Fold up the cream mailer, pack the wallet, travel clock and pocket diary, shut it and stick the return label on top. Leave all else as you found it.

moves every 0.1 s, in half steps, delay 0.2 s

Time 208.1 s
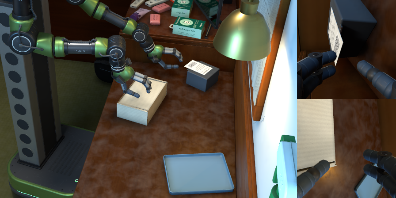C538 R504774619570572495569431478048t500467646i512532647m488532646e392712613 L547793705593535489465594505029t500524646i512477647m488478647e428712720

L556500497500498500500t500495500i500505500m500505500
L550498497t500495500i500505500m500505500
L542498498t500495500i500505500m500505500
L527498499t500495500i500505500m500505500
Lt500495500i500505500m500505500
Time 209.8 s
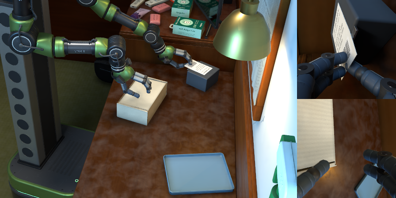C538 R504774619570572495569431478048t500467646i512532647m488532646e392712613 L560793704593534490466594504000t500507644i512493646m488493646e440713718

L484420514
L479400514500502500500
L471404502503510501500
L461422484503518503500
L447448459506530504500
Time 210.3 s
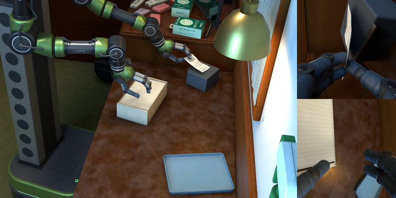C538 R504774619570572495569431478048t500467646i512532647m488532646e392712613 L559785706593535490466594504000t500506644i512494646m488493646e434712719

L438466437506540506500
L429480423507548508500
L427486418510552509500
L427490418510554509500
L427490418510554509500
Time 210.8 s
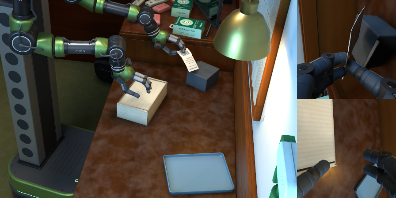C538 R504774619570572495569431478048t500467646i512532647m488532646e392712613 L548772698588539473464592514000t500506644i512494646m488493646e423711720

L427490418510554509500
L427490418510554509500
L428488417508554510500
L428490417508554510500
L428490417508554510500t500493498i500508497
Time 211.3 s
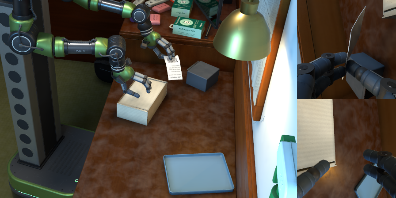C538 R504774619570572495569431478048t500467646i512532647m488532646e392712613 L534771681571547447467588533000t500506644i512494646m488493646e418710723

L428490415510554509500
L430490414510554509500
L430490414510554509500
L429490413510554509500
L430488414508554510500
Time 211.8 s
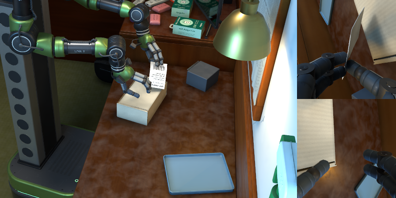C538 R504774619570572495569431478048t500467646i512532647m488532646e392712613 L521769665548554431475584548000t500506645i512494646m488493646e420710726

L439490428508546510500
L454492446505536509500
L472496468504524505500
hold
R498498501
